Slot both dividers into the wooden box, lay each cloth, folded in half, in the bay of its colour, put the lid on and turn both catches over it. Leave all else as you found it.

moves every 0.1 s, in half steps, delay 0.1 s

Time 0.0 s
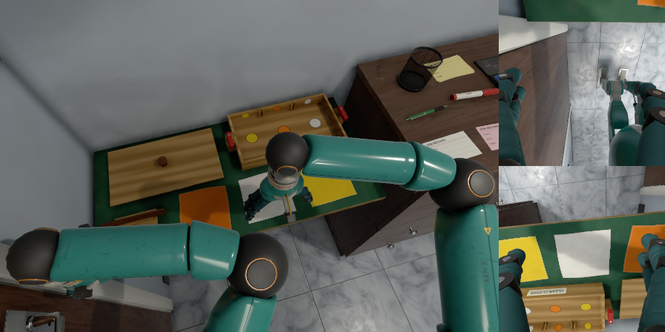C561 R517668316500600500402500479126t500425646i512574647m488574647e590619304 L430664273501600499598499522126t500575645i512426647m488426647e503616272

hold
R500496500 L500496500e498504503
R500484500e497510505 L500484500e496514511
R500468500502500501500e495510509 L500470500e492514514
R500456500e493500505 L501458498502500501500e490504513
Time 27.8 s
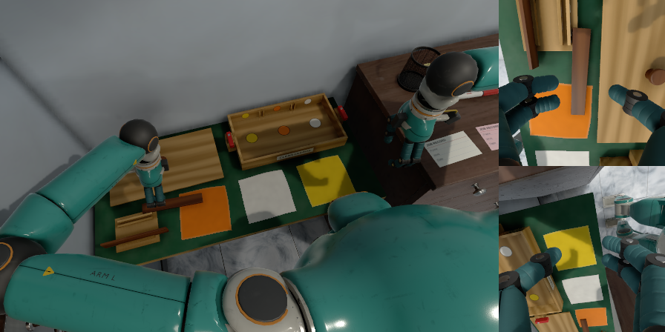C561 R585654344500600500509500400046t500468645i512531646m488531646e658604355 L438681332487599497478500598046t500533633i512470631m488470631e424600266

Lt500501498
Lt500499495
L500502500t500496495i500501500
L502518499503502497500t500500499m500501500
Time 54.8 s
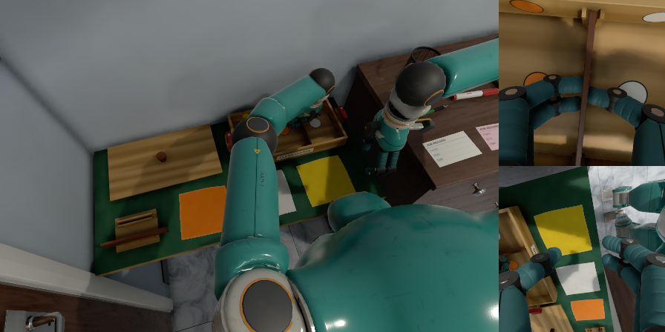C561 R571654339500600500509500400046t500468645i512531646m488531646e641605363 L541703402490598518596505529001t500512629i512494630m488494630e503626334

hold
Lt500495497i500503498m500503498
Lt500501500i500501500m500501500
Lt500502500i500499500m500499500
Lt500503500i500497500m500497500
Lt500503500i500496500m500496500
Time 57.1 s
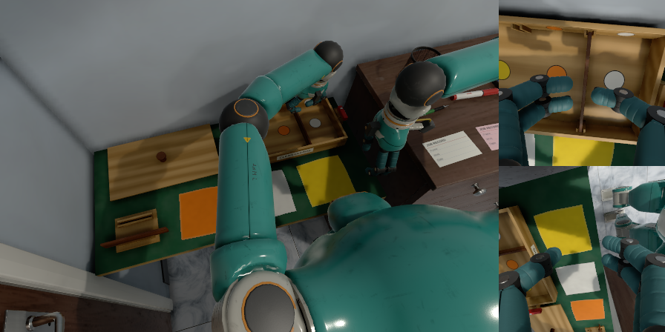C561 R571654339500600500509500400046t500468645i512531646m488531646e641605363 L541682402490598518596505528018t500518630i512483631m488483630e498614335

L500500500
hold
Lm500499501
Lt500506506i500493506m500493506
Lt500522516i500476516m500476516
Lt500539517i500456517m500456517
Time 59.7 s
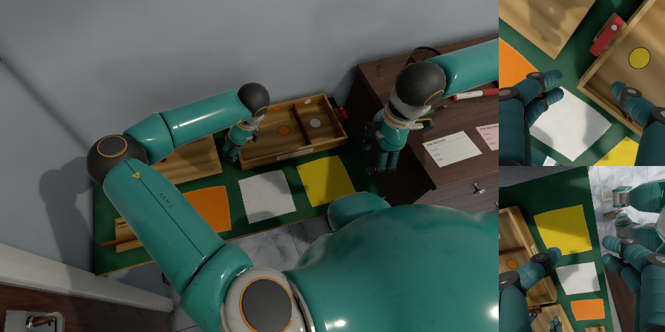C561 R571654339500600500509500400046t500468645i512531646m488531646e641605363 L490682363481598509562504579051t500541646i512472647m488473647e446609312

L415500433498470501500t500488500i500504500m500504500
L415498433499470502500t500488500
L414498435500470500500t500498499i500504499m500504499e454478419
L414500435500470500500t500494498i500507498m500506498e461476417
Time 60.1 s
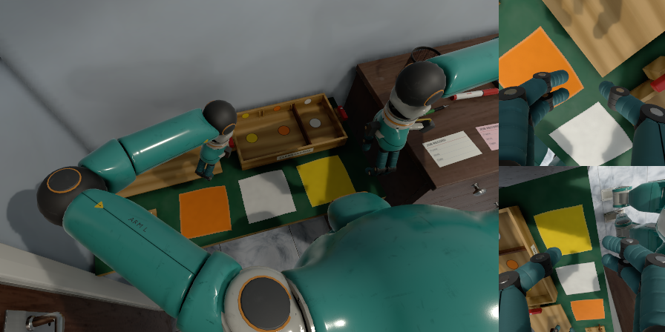C561 R571654339500600500509500400046t500468645i512531646m488531646e641605363 L471682348479598505542504591032t500527646i512478647m488478647e434606296

L414500435498470499500t500498500i500501500m500501500
L413500433498470499500t500492498i500504499m500504499
L413500433500470500500t500488497i500506498m500507498
L414498435500470500500t500499501i500497501m500497501
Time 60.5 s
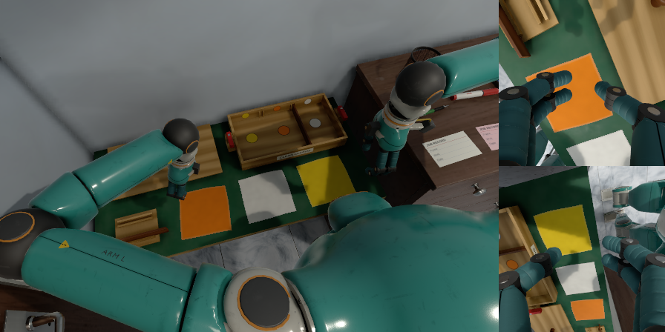C561 R571654339500600500509500400046t500468645i512531646m488531646e641605363 L450682332479598499518505598019t500519644i512483645m488484645e425600272

L414498435500470500500
L412500435499470502500
L413500433499470502500
L414500435500470500500
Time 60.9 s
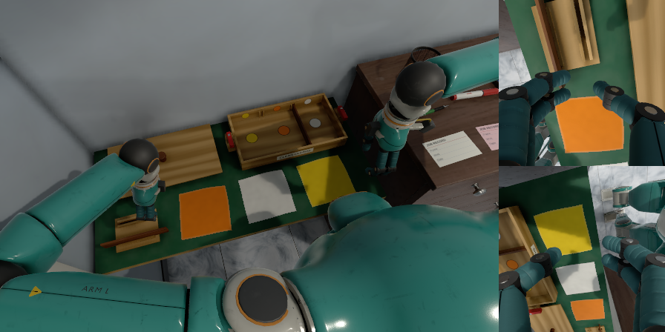C561 R571654339500600500509500400046t500468645i512531646m488531646e641605363 L434681320479598495498505600026t500522646i512479647m488479647e423597259

L421498439500472500500
L430498446500476500500
L446500461500482500500
L464500474498488499500
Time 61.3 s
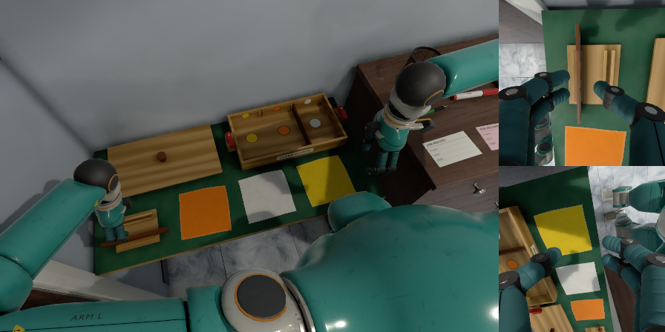C561 R571654339500600500509500400046t500468645i512531646m488531646e641605363 L418681307481598491479504598026t500522646i512478647m488479647e425592246

L481500486498494501500
L495500495
hold
hold
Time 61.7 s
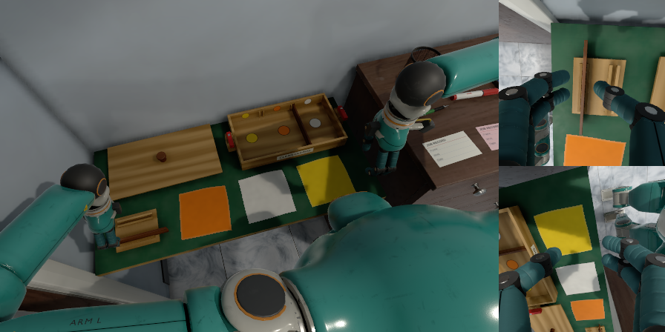C561 R571654339500600500509500400046t500468645i512531646m488531646e641605363 L414681305481598490475505597026t500522646i512478647m488479647e425591243

L512516503
L521534508
R500500500 L526546509
L528548510
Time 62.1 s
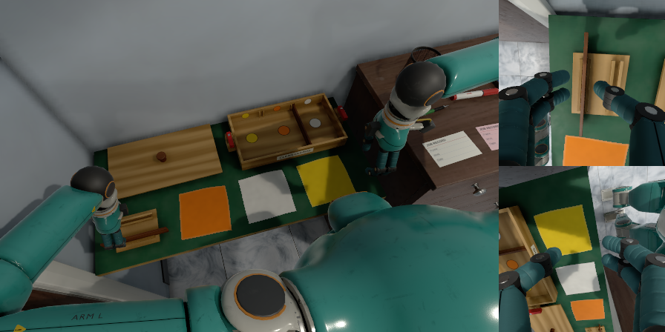C561 R571654339500600500509500400046t500468645i512531646m488531646e641605363 L418687306481598489475506597026t500522646i512478647m488479647e424593247

L521546506
L510540503
L504534501e498506516
L502530501e498504514
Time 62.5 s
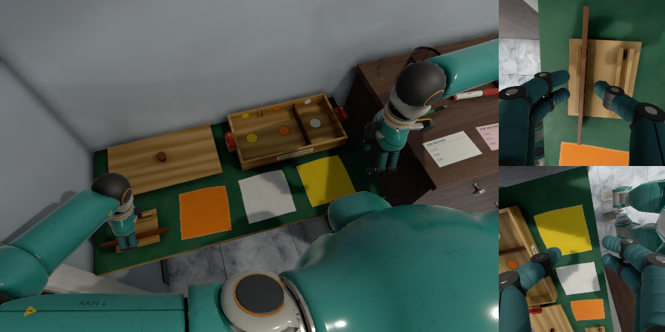C561 R571654339500600500509500400046t500468645i512531646m488531646e641605363 L421696306481598489475506597026t500522646i512478647m488479647e423597251

L499516502
hold
hold
L500498500
Lt500495500i500505500m500505500
